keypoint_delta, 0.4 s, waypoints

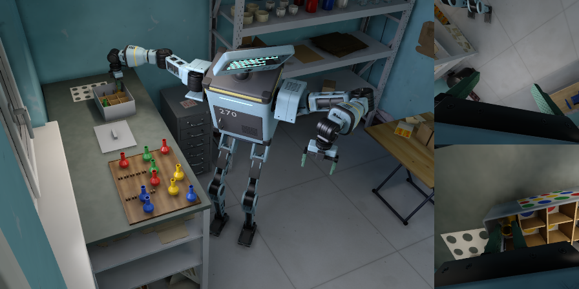R -575 1286 2100, -1 100 0, 47 1 -88, 21. L 462 1114 1211, 0 100 0, 93 0 -38, 110. Base. Camera 1376, 2 64 77, 100 -3 0

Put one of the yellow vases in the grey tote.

R500503501493501512507501485 L499500500 B500500500
